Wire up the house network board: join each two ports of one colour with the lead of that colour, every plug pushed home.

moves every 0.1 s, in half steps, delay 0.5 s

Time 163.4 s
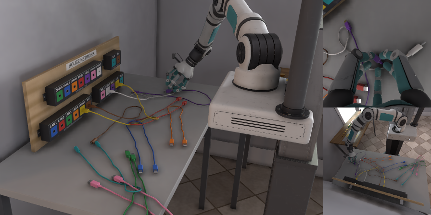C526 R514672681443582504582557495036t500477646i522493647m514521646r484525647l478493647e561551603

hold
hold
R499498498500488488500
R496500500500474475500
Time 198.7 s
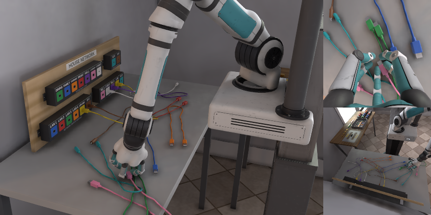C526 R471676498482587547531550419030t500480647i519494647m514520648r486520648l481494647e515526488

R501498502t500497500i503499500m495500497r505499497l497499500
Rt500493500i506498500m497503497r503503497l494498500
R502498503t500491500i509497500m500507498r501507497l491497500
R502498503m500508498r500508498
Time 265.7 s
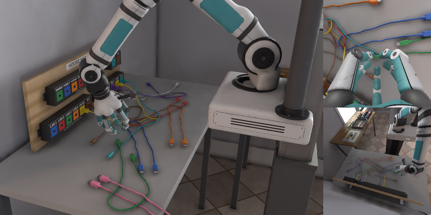C526 R460660532526593527437538432030t500477647i522493646m513519646r487519646l478493647e509523518

R490500400488404500500
R490502400489404497500
R489504401491406496500
R490512416493418495500
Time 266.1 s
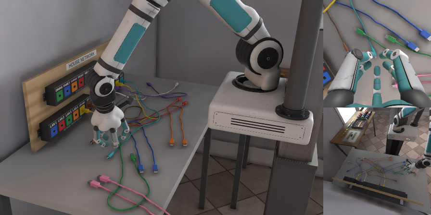C526 R456661510501595531498531405030t500477647i522493646m513519646r487519646l478493647e515519506

R493520438495438496500
R496524463496462497500
R501524486
R502518499
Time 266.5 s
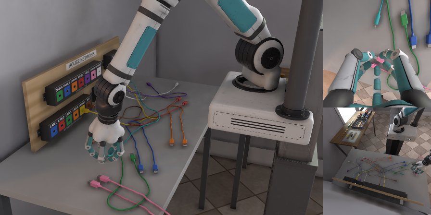C526 R453661487485597519563524426030t500477647i522493646m513519646r487519646l478493647e518518498

hold
hold
R503498501500500500500
hold
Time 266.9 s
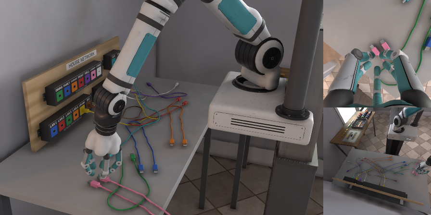C526 R452667477482598511583521449030t500477647i522493646m513519646r487519646l478493647e516521495

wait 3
R504498503
R503498505
R503498505
hold
hold
R501500502
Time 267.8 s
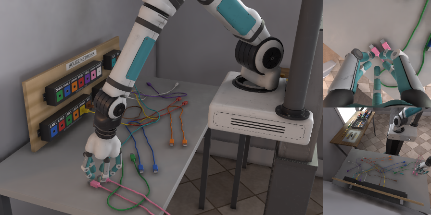C526 R452668477482598511583521448030t500477647i522493646m513519646r487519646l478493647e515522495

R494514506500496500500
R485528510500492500500
R483532511499494498500
R489530509496498497500
R494524506496500497500
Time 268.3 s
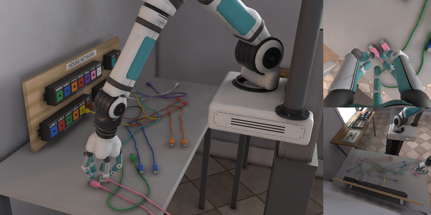C526 R452668478482598511583521448030t500477647i522493646m513519646r487519646l478493647e515522495

R498518505498500497500
R499510503
R503504501
hold
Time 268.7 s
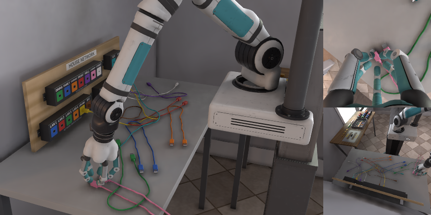C526 R449674480483598510585520452030t500477647i522493646m513519646r487519646l478493647e510527495

Ri501501501
R503500501
Rt500501500
hold
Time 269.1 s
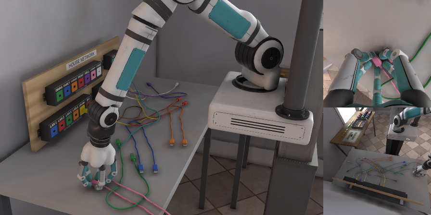C526 R448678480485598509586517451030t500477647i521492646m513519646r487519646l478493647e508530495

R504500500i497501500m498497500r502497500l504501500
R508502498i495502500m498496500r503496500l505502500
Rm497496500
Ri495502500m497496500r500500499l505502500
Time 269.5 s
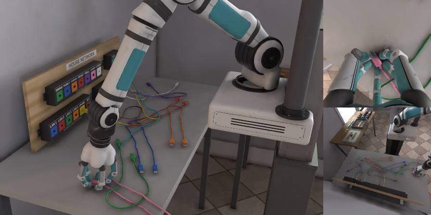C526 R448678480485598509586518451030t500476647i521493647m513519646r487519646l478493647e508530495

R507502501i495502500m499500500r499501500l505502500
Ri495501500l505502500
R504502500i494501499m500501499l506502499
Rt500508497i492502496m494492496r505494497l508503496
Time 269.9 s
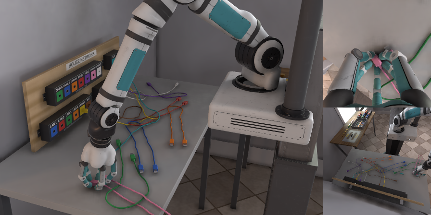C526 R448678480485598509585518451028t500475647i518494647m512516647r488516647l482494647e508530495

R505498502501500502500t500518491i479507486m486481487r513483488l521506486
R505488502504500507500t500526485i468510474m480472477r519474478l531510474
R508476498507500512500t500527483i466510470m480471473r519473475l534510470
R511468496510500517500t500522486i466511471m480472474l534511471
